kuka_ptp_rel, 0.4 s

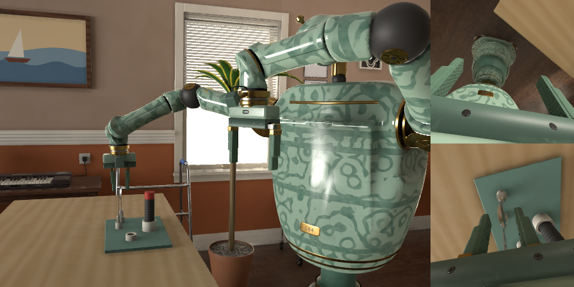R joints -29 109 -3 70 142 -75 113, 358 -659 141, -3 0 -100, -91 40 3, 36. L joints 124 10 -97 105 148 -99 121, 348 -19 316, 0 0 -100, 0 -100 0, 110. Torso joints 383. Base. Camera 914 530 432, -64 -76 -10, -77 64 2

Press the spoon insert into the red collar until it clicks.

R: PTP_REL {A1 -16.20, A2 -0.11, A3 8.71, A4 -3.00, A5 0.36, A6 7.84, A7 -3.99}
L: PTP_REL {A1 0.03, A2 0.03, A3 0.01, A4 0.09, A5 -0.01, A6 0.03, A7 0.04}
